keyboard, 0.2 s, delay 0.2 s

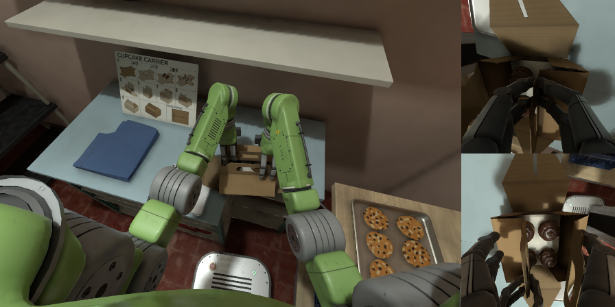R 130 610 368, 0 100 0, -6 0 -100, 124, tips 18 -70 146, 18 70 146, -18 70 146, -18 -70 147. L -2 645 406, 9 97 -23, 6 22 97, 0, tips 18 4 146, 18 -7 147, -18 -8 146, -18 4 146. Base. Head 8 57. Camera 761, 0 84 54, 100 0 0

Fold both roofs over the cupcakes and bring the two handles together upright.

R> x1 L> r5 w1 i3 middle 0 1 0
